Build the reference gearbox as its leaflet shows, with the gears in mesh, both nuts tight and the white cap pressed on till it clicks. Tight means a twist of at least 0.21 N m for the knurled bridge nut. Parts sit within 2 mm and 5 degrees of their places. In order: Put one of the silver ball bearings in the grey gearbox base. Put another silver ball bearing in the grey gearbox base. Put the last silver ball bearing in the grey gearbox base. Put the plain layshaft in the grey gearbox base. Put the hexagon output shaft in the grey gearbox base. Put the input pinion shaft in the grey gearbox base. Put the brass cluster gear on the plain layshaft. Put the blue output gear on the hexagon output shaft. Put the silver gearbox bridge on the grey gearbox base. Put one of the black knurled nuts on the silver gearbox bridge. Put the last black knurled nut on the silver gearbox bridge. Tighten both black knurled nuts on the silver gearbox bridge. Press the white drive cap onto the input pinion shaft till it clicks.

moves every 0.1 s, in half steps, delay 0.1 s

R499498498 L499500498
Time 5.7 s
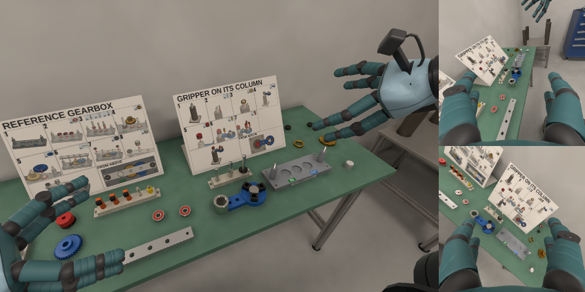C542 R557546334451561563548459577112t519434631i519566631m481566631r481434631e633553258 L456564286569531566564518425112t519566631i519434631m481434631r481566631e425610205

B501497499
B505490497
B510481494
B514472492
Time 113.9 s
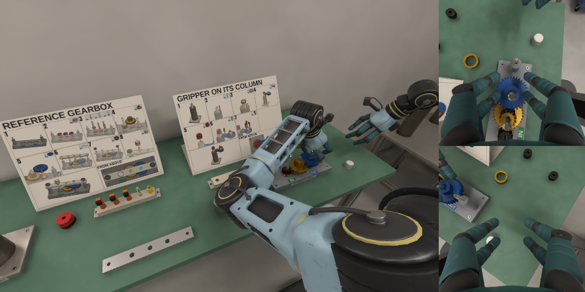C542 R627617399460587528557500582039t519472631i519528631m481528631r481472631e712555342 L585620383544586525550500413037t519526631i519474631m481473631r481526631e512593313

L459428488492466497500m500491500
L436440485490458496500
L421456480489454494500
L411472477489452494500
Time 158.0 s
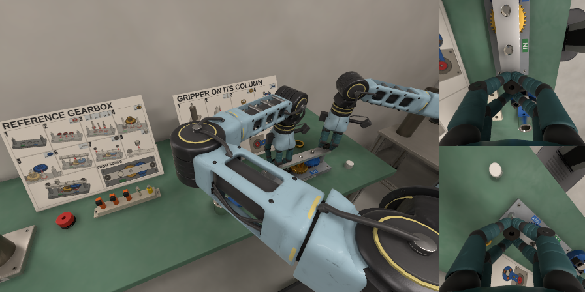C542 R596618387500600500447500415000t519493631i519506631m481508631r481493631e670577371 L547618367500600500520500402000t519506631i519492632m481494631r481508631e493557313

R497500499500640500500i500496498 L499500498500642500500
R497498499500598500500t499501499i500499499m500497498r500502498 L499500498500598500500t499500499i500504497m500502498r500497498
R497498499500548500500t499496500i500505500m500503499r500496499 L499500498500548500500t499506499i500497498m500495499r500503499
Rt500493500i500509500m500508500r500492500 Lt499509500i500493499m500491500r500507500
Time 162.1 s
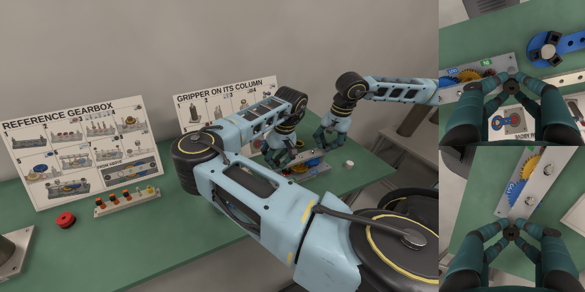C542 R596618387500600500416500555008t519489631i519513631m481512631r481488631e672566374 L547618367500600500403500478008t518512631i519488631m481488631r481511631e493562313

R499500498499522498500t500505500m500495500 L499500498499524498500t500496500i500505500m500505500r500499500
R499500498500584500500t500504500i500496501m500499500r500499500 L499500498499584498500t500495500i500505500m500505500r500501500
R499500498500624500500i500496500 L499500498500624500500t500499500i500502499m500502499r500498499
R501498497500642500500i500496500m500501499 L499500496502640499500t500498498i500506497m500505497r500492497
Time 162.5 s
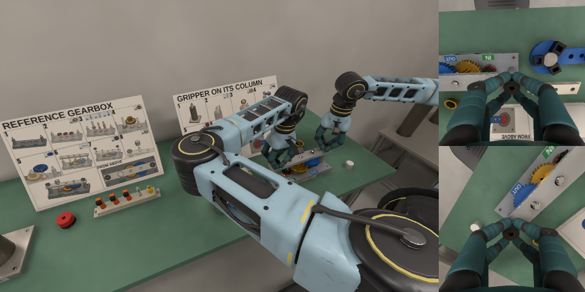C542 R596618387500600500414500551000t519493632i519509631m481509632r481488631e671566374 L547618367500600500403500474000t519507631i519491632m481492632r481510632e493563313

R501498497500646500500t500503498i500497498m500495498r500503499 L499500496502646499500
R499500496500648500500t500505497i500496497m500492497r500505498 L499500496500648500500t500497499i500507498m500506498r500492498
R499500496502650499500i500496498e497504499 L500498496501650502500i500506498r500493498e500484504
R499498496502650499500t499504498 L500498496501650502500
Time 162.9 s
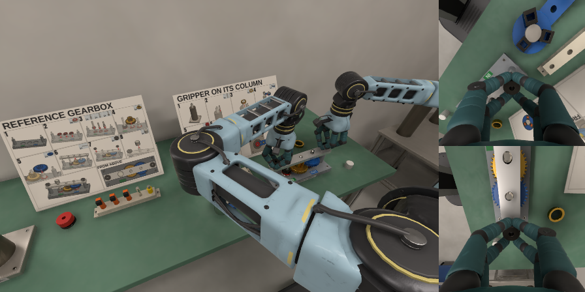C542 R596618387500600500477501597000t519494631i519508631m481509631r481489631e671568374 L547618367501600500414500551000t519507630i519493631m481493630r481508631e492562312

R499498496502650499500 L499498496502650499500
R499498496500648500500 L499498498500650500500
R499498496501648502500 L499498498500648500500
R499498496500650500500 L499500498500648500500
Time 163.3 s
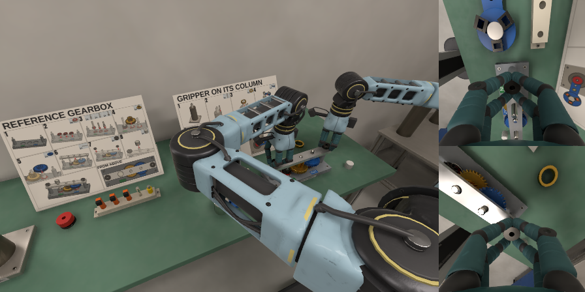C542 R596618387501600500557500582000t519495631i519508631m481508631r481490630e671569373 L547618367500600500481500598000t519506631i519493631m481494631r481508632e492560313

R499498496502650499500r500502499 L499500498502650499500
R497498497502650499500 L499500498502650499500
R497498497502648499500 L499498496502650499500
R497498497500648500500 L499498498500648500500
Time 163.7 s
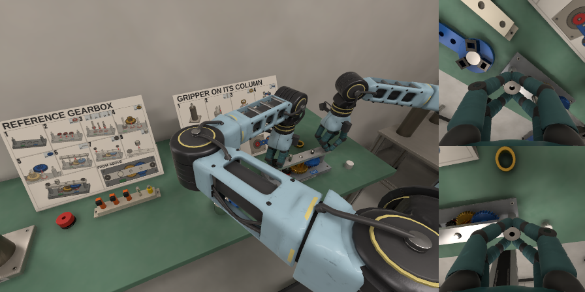C542 R596618387500600500597500523000t519495631i519508631m481508631r481490630e671571373 L547618367500600500551500586000t519506631i519493631m481494631r481508631e492559313

R499498496500648500500 L499500498500648500500
R499498496500650500500 L501500497500650500500
R499498496502650499500 L500500496502650499500
R497498497502650499500 L500500496502650499500
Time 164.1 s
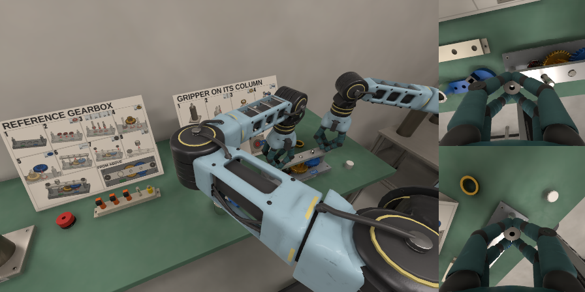C542 R596618387500600500576500435000t519495631i519508631m481507631r481491630e671573372 L547618367500600500600500510000t519506631i519493631m481494631r481507631e493559313

R497498497502650499500 L499498496500650500500
R497498497500648500500 L499498496500650500500e501490502
R497498497500648500500 L499500498500650500500
R497498497501648502500 L499500498500648500500
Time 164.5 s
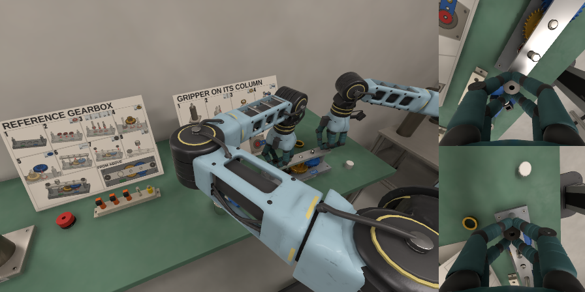C542 R596618387501600500503500400000t519495631i519508631m481507631r481491630e670575372 L547618367500600500574500432000t519506631i519492631m481494631r481507631e492558313

R497498499502650499500 L500500496500648500500
R497498499500650500500 L500500496500648500500
R497498499500650500500 L499500496500650500500
R497498499500640500500t500504499m500496498 L499500496500642500500
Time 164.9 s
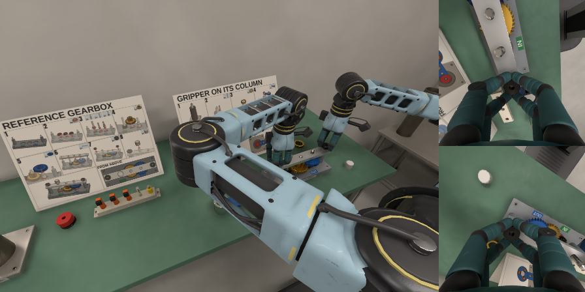C542 R596618387500600500428500431000t519495631i519508631m481506631r481490630e669578371 L547618367500600500499500400000t519506631i519492631m481494631r481507631e492557313

R497498499502598499500t500501499i500499499m500499499r500501500 L499500496500598500500t499501499i500503498m500501498r500497498
R497498499502548499500t500495500i500504500m500505500r500497501 L499500496500548500500t499506500i500497499m500495499r500504499
Rt499491500i500508500m500509501r500495501 Lt500509501i500493500m500492500r500508500
Rt499491500i500508500m500509500r500495500 L501498497t500509501i500492500m500492501r500509500
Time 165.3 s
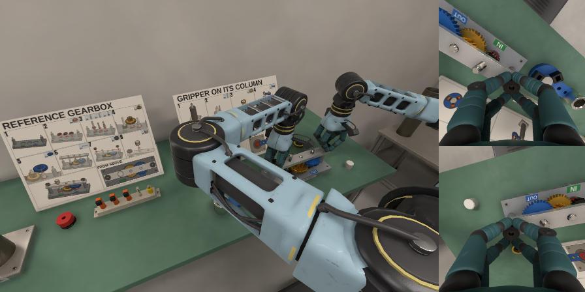C542 R596618387500600500401500485000t519493631i519508631m481507630r481489630e668580370 L547618367500600500442500419000t519507630i519492631m481492630r481507631e492557313

Rt499492500r500495500 Lt500507501i500493500m500492501r500508500
Rt500495500m500503500r500498500 L502498499t500502500i500494500m500493501r500503500
Rt500499500 Li500498500m500497500
Li500501500m500501500
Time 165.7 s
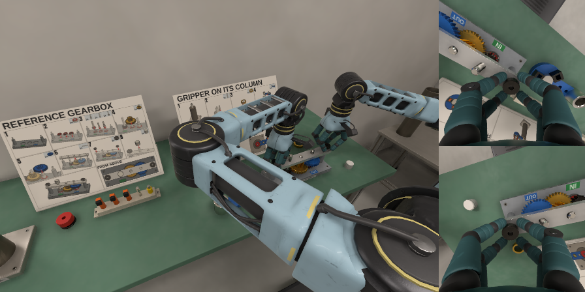C542 R596618387501600500401501486016t518483631i519515631m481515631r481484631e668580370 L547618367500600500441500419017t519516631i519484631m481484631r481516631e492557313

R501498497500474500500t500502500 L499498498500474500500m500502500
R501500497500430500500 L499500498500430500500
R501500497500390500500 L501500497500390500500
R501498497500366500500 L501500497500366500500
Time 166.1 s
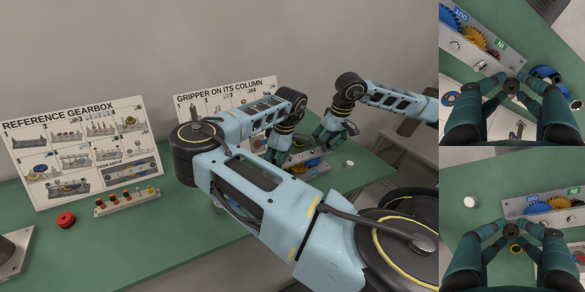C542 R596618387501600500404501473015t518484631i519516631m481516631r481484631e669580370 L547618367500600500452500412015t519516631i519484631m481484631r481516631e492557313

R501498497498358501500 L501498497500356500500e500500500
R501498497498354501500 L499498498500354500500
R499498498500352500500 L499498498500352500500
R499498498500352500500 L499500498500352500500
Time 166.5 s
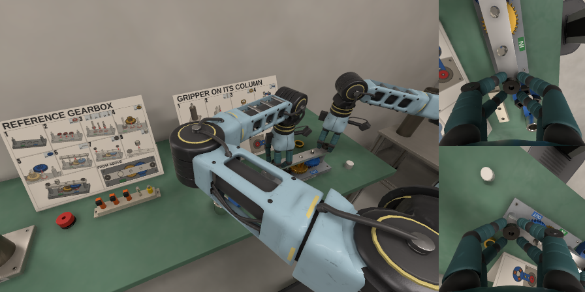C542 R596618387500600500450500414015t518485631i519516631m481516631r481484631e670577371 L547618367500600500527500404015t519516631i519485631m481484631r481516631e492557313

R501498497500352500500 L499500498500352500500
R501498497500352500500 L499498498500352500500
R501500497500352500500 L501498497500352500500
R501498497500352500500 L501498497500352500500e500502500
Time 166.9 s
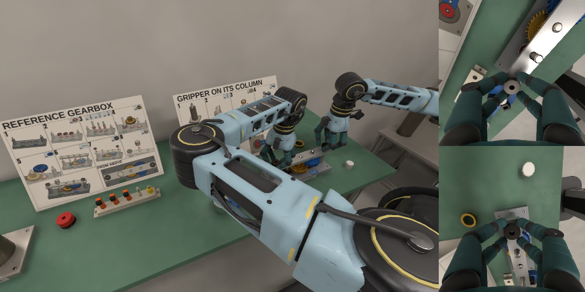C542 R596618387500600500530500405015t518485631i519516631m481516631r481484631e670574372 L547618367500600500589500455015t519516631i519485631m481484631r481516631e492558313

R501500497500354500500 L501500497500352500500
R499498498500354500500 L499500498500354500500
R501498497500352500500 L499500498500354500500
R501498497498352501500 L501498497500352500500
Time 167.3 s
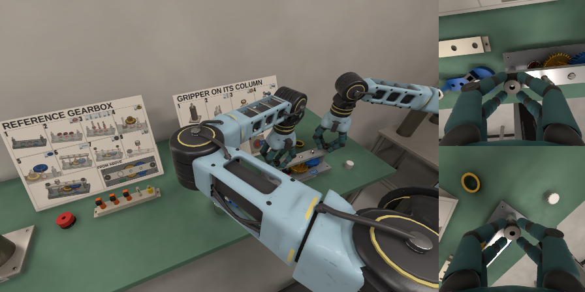C542 R596618387501600500590500457015t518485631i519516631m481516631r481484631e671572373 L547618367501600500593500536015t519516631i519485631m481484631r481516631e492559313

R501498497498352501500 L501498497500352500500
R501500497498352501500 L501498497500352500500
R499498498501352502500 L499500498498352501500e503502503
R499498498501352502500 L499500498498352501500
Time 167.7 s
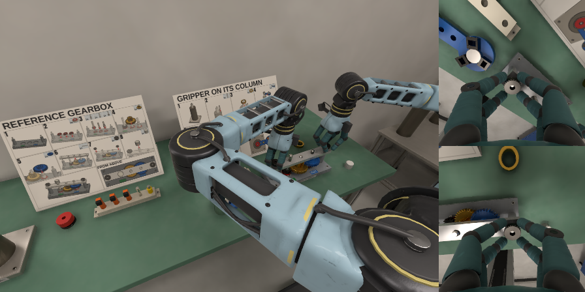C542 R596618386501600500592500538015t518485631i519516631m481516631r481484631e671570373 L547618367501600500537499593015t519516631i519485631m481484631r481516631e492560312

R501500497500352500500 L501500497498352501500
R501500497500352500500 L501498497500352500500
R501498497500354500500 L501498497500352500500
R501498497500354500500 L499498498500352500500
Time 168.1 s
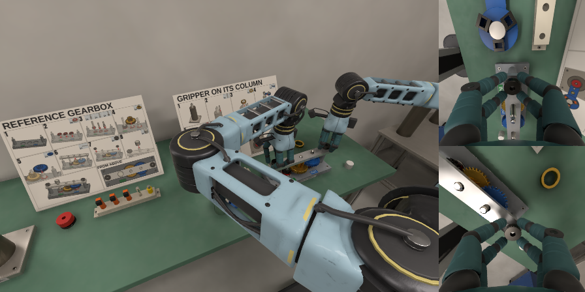C542 R596618386500600500534500594015t518485631i519516631m481516631r481484631e671568373 L547618367500600500456500590015t519516631i519485631m481484631r481516631e492560312

R502498499500352500500 L499500498500352500500
R500498500500352500500 L499500498500352500500
R499498498500352500500t500505500i500496500m500495500r500504500 L501500497500352500500t500495500i500505500m500505500r500495500e503504503
R499500498500352500500 L501500497500354500500
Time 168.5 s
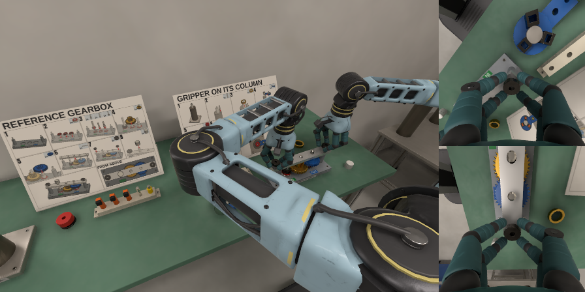C542 R596618387500600500454500589015t518485631i519516631m481516631r481484631e672567374 L547618367500600500404500528015t519516631i519485631m481484631r481516631e493562312

R501500497500378500500t500505500r500505500 L501498497500378500500t500495500i500505500m500506500
R501498497500422500500t500505500i500496500m500495500r500505500 L499498498500422500500t500495500i500505500m500506500r500495500
R501498497499486498500t500505500i500496500m500495500r500505500 L499498498500486500500t500495500i500505500m500501500r500495500
R499498498499556498500t500505500i500496500r500505500 L499500498500556500500t500495500i500505500r500501500
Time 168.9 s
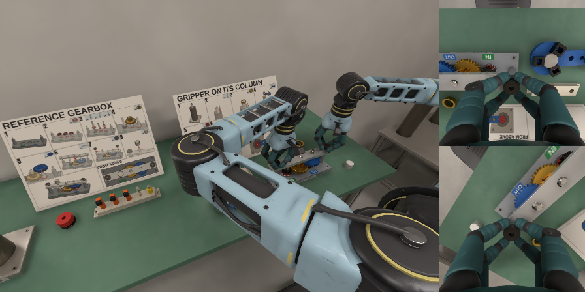C542 R596618387500600500409500542007t518490631i519512631m481511631r481488631e672566374 L547618367500600500407500464005t519511631i519489631m481489632r481511631e493563312

R499500496500606500500t500504500i500496501m500495500r500499500 L499500498500606500500t500499500i500501500m500503499r500499500
R499500496500634500500i500496501m500494500r500499500 L499500498500634500500t500498498i500505497m500508497r500494497
R499500498500644500500t500502499i500499500m500496499r500503499 L499500498500644500500
R499500498500648500500t500504498i500496498m500494497r500507498 L499500498500648500500t500497499i500506498m500507498r500493498
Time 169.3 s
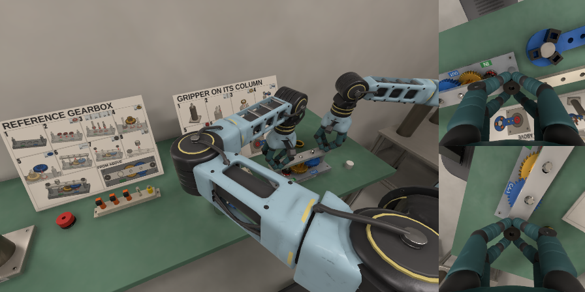C542 R596618387500600500432500573000t518494632i519508632m481509632r481490631e672567374 L547618367500600500400500502000t519507631i519492632m481491631r481510631e493562312

R500500496500650500500i500496497 L499498498500650500500
R500500496502650499500 L499498498500650500500
R499500498502650499500e500502500 L499498498500650500500
R499500498502648499500 L499498496502648499500
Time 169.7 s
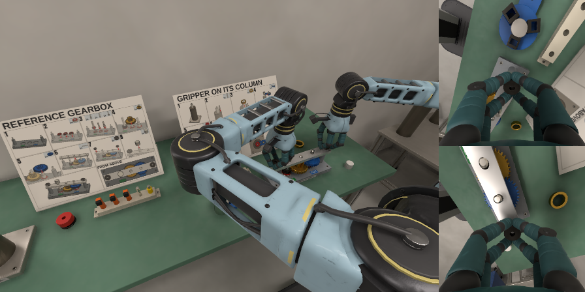C542 R596618386500600500508500600000t519494631i519508631m481509632r481493631e671568373 L547618367500600500434500575000t519506631i519492631m481493631r481509631e493561313

R501498497500648500500 L499500496502648499500
R501498497500650500500 L499500498502650499500e501486504
R501498497500650500500 L501500497500650500500
R501498497502650499500 L501498497501650502500
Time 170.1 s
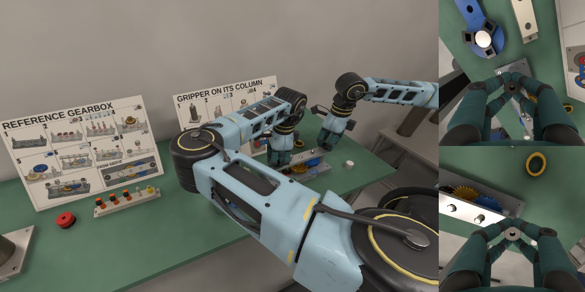C542 R596618387500600499579500561000t519494631i519508631m481509632r481493631e671569373 L547618367501600500512500599000t519506631i519492631m481493631r481509631e492560313

R500498496502650499500 L501498497500648500500
R500500496502650499500 L501498497502648499500
R500498496500648500500 L499500498502650499500
R500498496500648500500 L500500496502650499500
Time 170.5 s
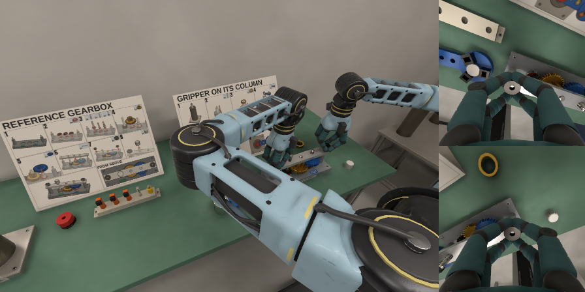C542 R596618387500600500598500481000t519494631i519508631m481508631r481493631e671571373 L547618367500600500581500558000t519506631i519492632m481494631r481509631e493559313

R500498496500648500500 L500500496500650500500
R500498496500650500500 L500498496500650500500
R500500496500650500500 L501498497500650500500
R500498496500650500500 L500498496500650500500
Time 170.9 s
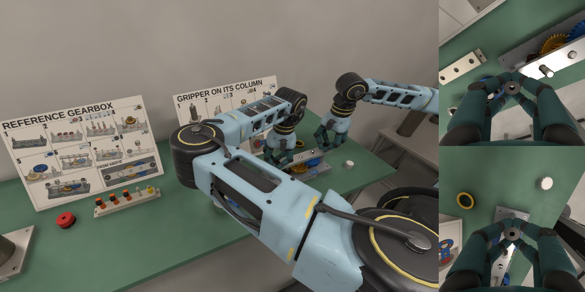C542 R596618387500600500552500415000t519494631i519508631m481508631r481493631e671573372 L547618367500600500598500478000t519506631i519492632m481494631r481508631e492558313

R500498496500648500500 L500500496500648500500
R499498496500648500500 L500500496500648500500
R499500496500648500500 L500500496500648500500
R499500496500650500500 L500498496500650500500e501490502
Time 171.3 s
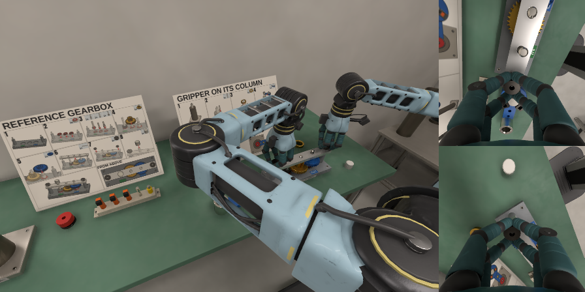C542 R597618387500600500472500404000t519494631i519508631m481508631r481493631e671576372 L547618367500600500549500413000t519506631i519492632m481494631r481508631e493558313

R499498496500650500500 L499500496500650500500
R499498496500650500500 L499500496500650500500
R499498496500622500500t500502499i500498499m500496498r500503498 L499500496500622500500m500504498r500496498
R499498496500572500500t500498499i500502500m500500499r500499499 L499498496500572500500t499503500i500500499m500499499r500500499
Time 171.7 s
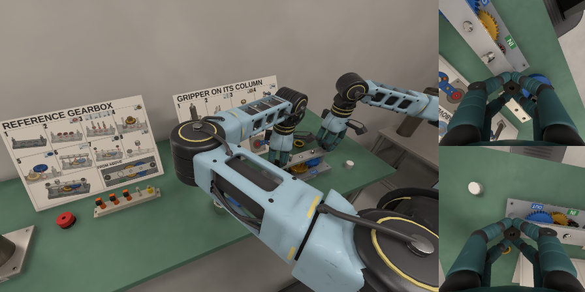C542 R597618387500600500410500457000t519494631i519508630m481508631r481493631e670579371 L547618367500600500468500405000t519505631i519492632m481494631r481508631e492557313

R499498496500528500500t500492500i500506501m500506500r500494500 L499498496500528500500t499508500i500495499m500493500r500506500
Rt500491500i500507501m500507500r500492501 Lt499510500i500493499m500491500r500507500
Rt500492500i500507500m500507500r500492500 Lt500509500i500493499m500491500r500507500
Rt500496500i500504500m500504500r500494500 Li500494500m500493500
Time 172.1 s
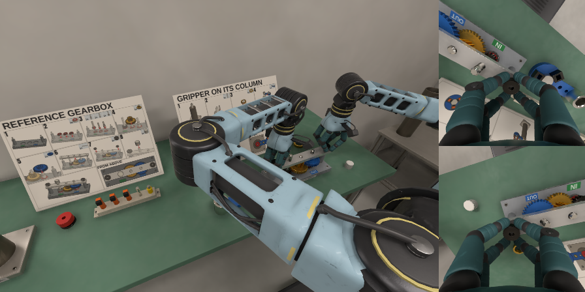C542 R596618387500600500401500486008t519488631i519512631m481512631r481489631e669580370 L546618367500600500441500419008t518512631i519488631m481489631r481512631e492556313

Rt500499500r500497500 L502500499t500501500i500498500m500497500r500502500
Rr500499500 Lm500500501
R499500498500492500500r500501500 L502500499500492500500i500501500m500501500
R499500498500454500500 L499500498500454500500
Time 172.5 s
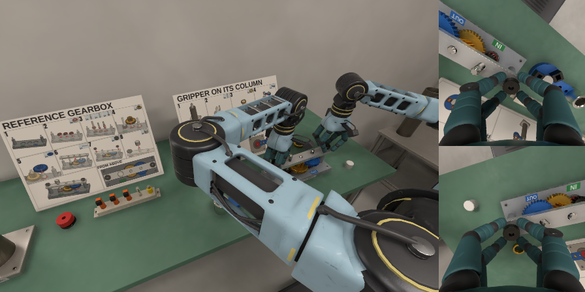C542 R596618386500600500401500486015t519484631i519516631m481516631r481483631e669580370 L547618367500600500441500419017t519516631i519484631m481483631r481516631e492556313

R501500497500410500500 L499498498500410500500
R501498497500376500500 L499498498500376500500
R501498497500360500500 L501498497500360500500
R499498498500354500500 L501500497500354500500
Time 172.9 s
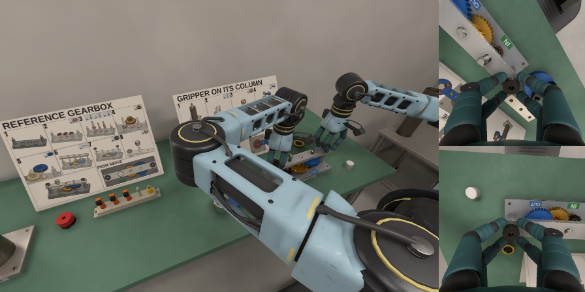C542 R596619386500600500414500449015t519484631i519516631m481516631r481484631e669579371 L547618367500600500477500403016t518516631i519484631m481484631r481516631e493557313

R499498498500352500500 L501500497500352500500
R499500498500352500500 L499500498500352500500
R502498499500352500500 L499498498502352499500
R501500497500352500500 L501498497502352499500e500496500
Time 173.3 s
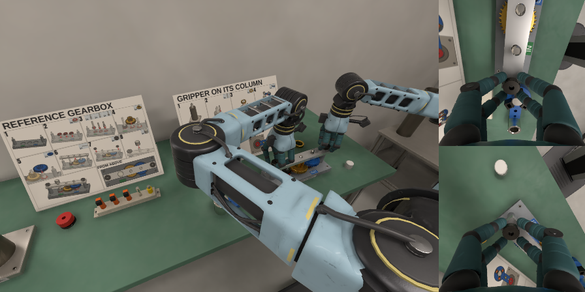C542 R596618386500600500479500402015t519484631i519516631m481516631r481484631e670576372 L547619367500600500555500417015t518516631i519484631m481484631r481516631e493558313

R501498497500352500500 L501498497500352500500
R501498497500352500500 L501500497500354500500
R500498500500352500500 L501500497500354500500
R500498500500352500500 L499500498500352500500
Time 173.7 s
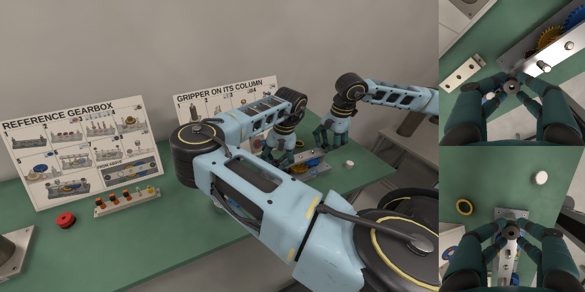C542 R596619386500600500558500418015t519484631i519516631m481516631r481484631e671574372 L547618367500600500599500484015t518516631i519484631m481484631r481516631e493558313

R499500498500352500500 L499498498500352500500
R501500497500352500500 L499498498500352500500
R499498498501354502500 L501498497500352500500
R501498497500354500500 L502500499500352500500
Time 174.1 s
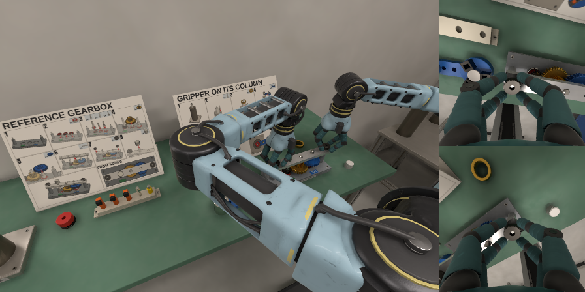C542 R596619387501600500599499488015t519484631i519516631m481516631r481484631e671571373 L547618367500600500578500562015t518516631i519484631m481484631r481516631e492559313

R499498498500352500500 L502500499500352500500
R501498497500352500500 L502500499500352500500
R499500498498352501500 L501498497500352500500
R499498498498352501500 L499498498500354500500
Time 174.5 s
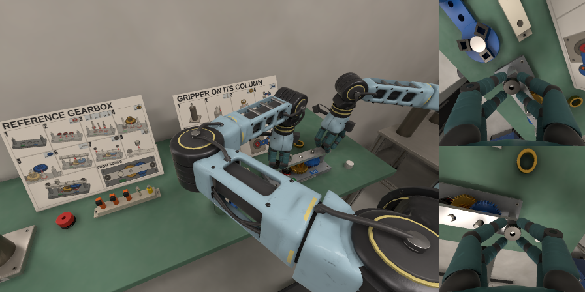C542 R596619387501600500576499565015t519484631i519516631m481516631r481484631e671570373 L547619367500600500507500600015t518516631i519484631m481484631r481516631e493560313

R499498498500352500500 L499498498500354500500
R501498497500352500500 L499500498500352500500e503502503
R502500499500352500500 L501500497499352498500
R502498499500352500500 L501500497499352498500
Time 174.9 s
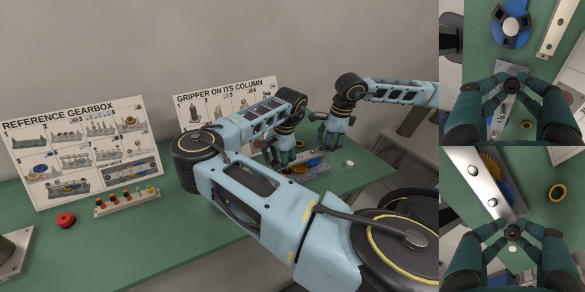C542 R596618387500600500504500600015t519484631i519516631m481516631r481484631e671568374 L547618367500600501431500573015t518516631i519484631m481484631r481516631e493561313

R500500500500352500500t500505500i500495500m500495500r500505500 L501500497499352498500t500496500i500504500m500505500r500495500
R499498498500352500500 L499498498500352500500
R499498498500360500500t500505500i500495500m500495500 L499498498500360500500i500504500r500495500
R501498497500398500500t500505500i500495500m500495500r500505500 L499498498500398500500t500496500i500504500m500505500r500495500
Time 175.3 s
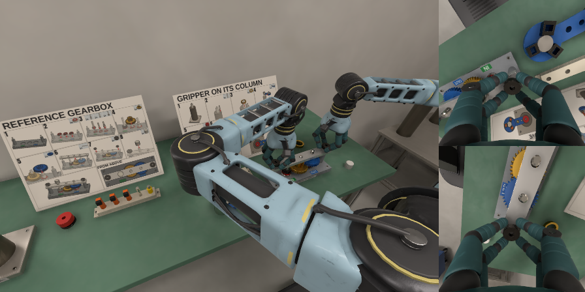C542 R596619387500600500429500570009t519488631i519513631m481513631r481487631e672566374 L547619367500600500400500498010t518513631i519487631m481487631r481513631e493562313

R499500498500450500500t500505500i500495500m500495500r500500499 L501500497500450500500t500496500i500504500m500505500r500495500
R499500498500524500500t500505500i500495500m500495500r500499500 L501500497500524500500t500496500i500504500m500505500r500498500
R499500498500584500500t500501500i500497500m500499500r500501500 L501500497500584500500t500496500i500504500m500505500r500501500
R501500497500624500500t500503498i500496498m500495497r500507498 L501500497500624500500t500495500i500499500m500505500
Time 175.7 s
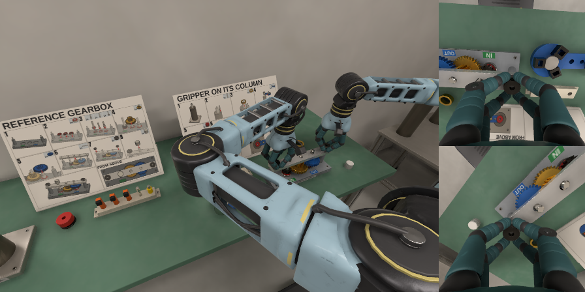C542 R596618387500600500408500539000t519492632i519508631m481509632r481488631e672566374 L547618367500600500408500462003t518509631i519490631m481491631r481509631e493563313

R501500497500640500500 L501500497500640500500t500499500i500502499m500503499r500496499
R501498497500646500500t499504498i500496498m500493497r500507498 L499500498500646500500t500497499i500506498m500506498r500491498
R499498496500648500500e494506500 L499500498500648500500i500507498
R499498496500650500500 L499500498500650500500m500505498
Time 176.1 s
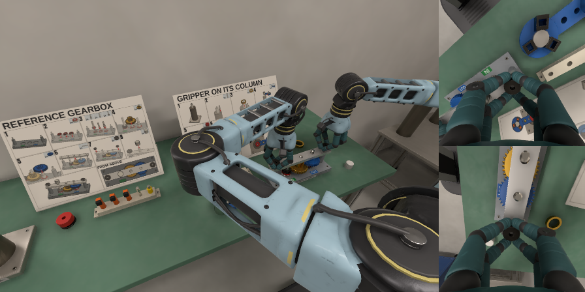C542 R596619387500600500457500590000t519493631i519506631m481508631r481492630e671567374 L547619367500600500405500532000t519507631i519491631m481495631r481509631e493562313

R499498496500650500500 L499500498500650500500
R499498498500650500500 L499500498500650500500e501486504
R499498498502650499500 L499500498502650499500
R499498498502650499500 L500500500502650499500
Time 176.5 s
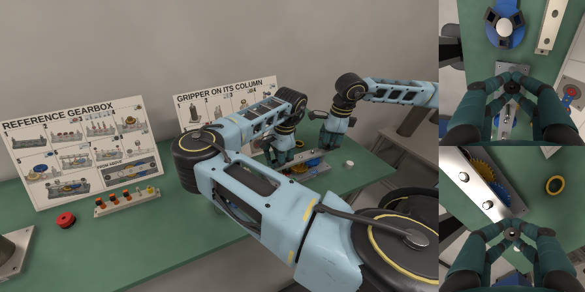C542 R596619387500600500538500592000t519493631i519507631m481508631r481493630e671569373 L547619367500600500461501592000t519507631i519492631m481494631r481507632e493561313

R499498498502648499500 L501500497502648499500
R499498498500648500500 L502500499500648500500
R499498498500650500500 L502500499500650500500
R499498498500650500500 L502500499502650499500
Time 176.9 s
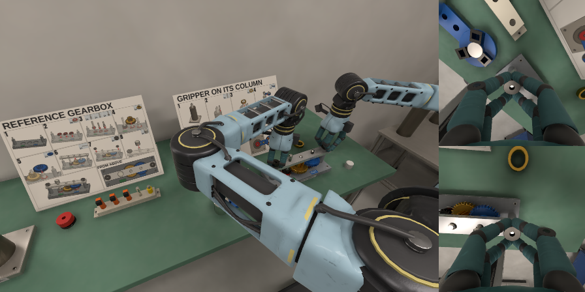C542 R596619387500600500594500534000t519493631i519507631m481508631r481493630e671570373 L547619367500600500542500591000t519506631i519492631m481494631r481507632e493559313

R499498498502650499500 L501500497502650499500
R499498496502648499500 L501500497502648499500
R499498496502648499500 L501500497502648499500
R499498496500648500500 L502500499500650500500
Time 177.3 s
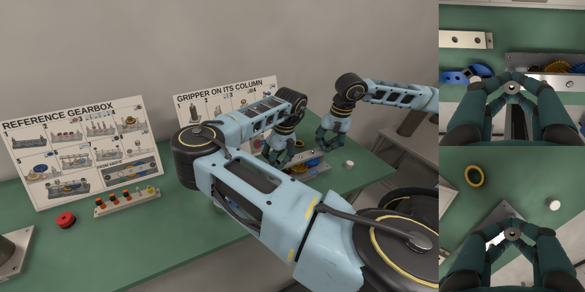C542 R596619387500600500588500452000t519493631i519507631m481508631r481493630e671573372 L547619367500600500596500530000t519506631i519492631m481494632r481507632e493559313

R499498496500650500500 L502500499500650500500
R499498496500650500500 L502500499500650500500
R499498496500650500500 L502500499502650499500
R499498496500650500500e495510498 L502500499502650499500e501490502
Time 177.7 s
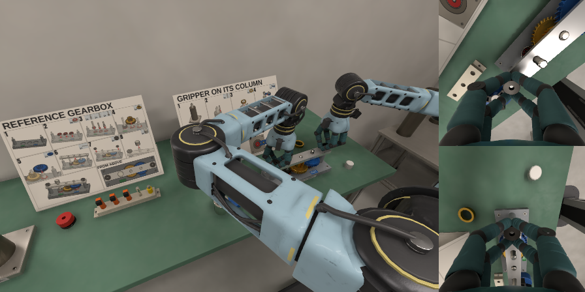C542 R596619387500600500523500403000t519493631i519506631m481507631r481493630e670575372 L547619367500600500586500449000t519506631i519492631m481494632r481507632e493558313

R499500496500648500500 L502500499502650499500
R499498498500648500500 L502500499500650500500
R499498498500648500500 L501500497500648500500
R499498498500650500500 L501500497500648500500
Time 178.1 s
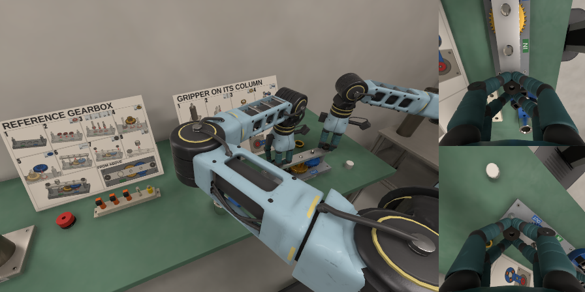C542 R596619387500600500444500417000t519493631i519506631m481507631r481493630e670577371 L547619367500600500519500402000t519506631i519493631m481494632r481507632e493557313

R499498498502642499500t500504499 L501500497500640500500t499497499i500505498r500494497
R499498498502598499500t500501499i500500499m500499499r500501499 L501500497500598500500t499500499i500502499m500502498r500497498
R499498498500548500500t500496500i500505500m500504500r500496500 L501500497500550500500t499505500i500496500m500496499r500504499
R499498498500514500500t500492500i500509500m500508500r500492500 L501500497500514500500t499509500i500492500m500491500r500508500
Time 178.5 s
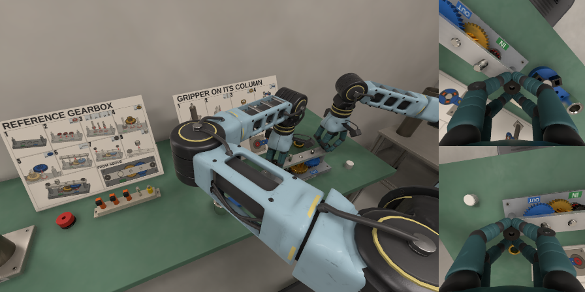C542 R596619387500600500402500480000t519493631i519506631m481507631r481493631e669580370 L547619367500600500447500416000t519507631i519493631m481494631r481507631e493557313

Rt500492500i500509501m500509500r500492501 Li500492500m500490500r500508500
Rt500493500i500509501m500508500r500492501 Lt500507500i500492500m500491500r500508500
Rt500497500i500504500m500503500r500496500 L501498497500500500500t500502500i500497500m500496500r500504500
Rt499500500i500501500r500499500 Lm500499500r500501500
